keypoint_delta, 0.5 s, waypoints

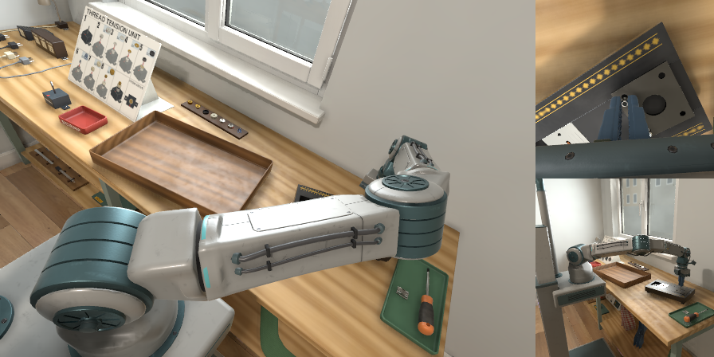R 415 580 522, 0 100 0, 76 0 -66, 7. Base. Camera 662, 13 69 71, 98 -18 0

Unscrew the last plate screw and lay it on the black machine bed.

R499508500506501496495501505 B500500500
